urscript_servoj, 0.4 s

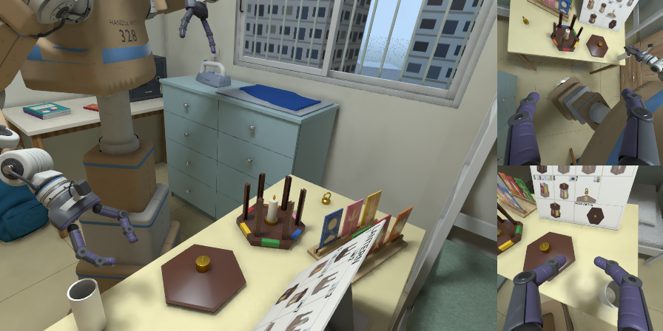R joints -45 -2 47 116 -36 -15 123, 205 -490 173, 76 -20 -62, -35 -93 -12, 44, tips 0 -30 146, 0 30 146. L joints 107 36 -57 141 -80 24 -94, 263 100 521, 14 -47 -87, -55 -77 33, 126, tips 0 75 146, 0 -74 147. Torso joints 656. Base. Camera 437 -918 597, 2 89 -45, 100 2 7
servoj([-0.7840, -0.0265, 0.8125, 2.0266, -0.6322, -0.2678, 2.1485]) # right
rq_move(167) # right
set_thumb([0.000, -0.030, 0.146]) # right
set_index([0.000, 0.030, 0.146]) # right
servoj([1.8702, 0.6334, -0.9972, 2.4615, -1.3942, 0.4159, -1.6359]) # left
rq_move(0) # left
set_thumb([0.000, 0.075, 0.146]) # left
set_index([0.000, -0.074, 0.147]) # left
set_torso([0.656])
set_base([0.000, 0.000, 0.0000])

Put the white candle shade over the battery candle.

servoj([-0.8636, -0.0921, 0.8713, 1.9208, -0.5545, -0.1525, 2.0074]) # right
set_thumb([0.000, -0.031, 0.146]) # right
servoj([1.8698, 0.6333, -0.9978, 2.4605, -1.3947, 0.4151, -1.6372]) # left
